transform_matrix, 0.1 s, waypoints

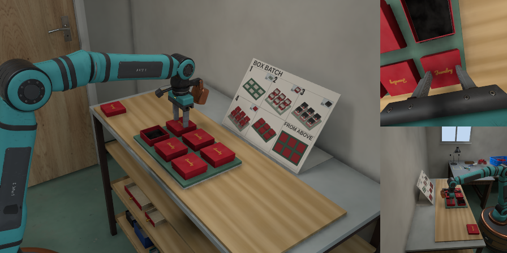R 747 267 72, 0 0 -100, -24 97 0, 58. Camera 348 -932 780, 30 81 -50, 94 -34 0
matrix: -0.972 -0.235 -0.004 0.747 -0.236 0.972 0.004 0.267 0.003 0.005 -1.000 0.072; gripper: 0.058

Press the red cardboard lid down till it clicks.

matrix: -0.970 -0.242 -0.005 0.748 -0.242 0.970 -0.003 0.267 0.006 -0.001 -1.000 0.079
